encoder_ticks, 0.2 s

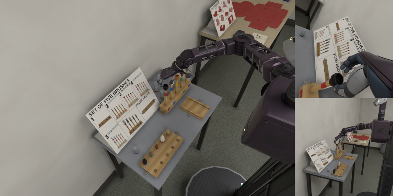R joints 70 53 -83 97 68 -42 7, 553 -166 243, 9 -1 -100, 76 64 6, 37, tips 12 15 104, 20 64 105, 5 64 105, -9 35 53, -18 33 47. Torso joints 775. Base. Camera 182 496 1058, 39 -50 -77, -84 -54 -7
2845,2655,1099,3156,2824,1570,2129,37,12,15,104,20,64,105,5,64,105,-9,35,53,-18,33,47,775,0,0,2048

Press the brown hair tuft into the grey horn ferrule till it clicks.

2845,2655,1098,3155,2824,1570,2128,37,12,15,104,20,64,105,5,64,105,-9,34,55,-18,33,49,775,0,0,2048
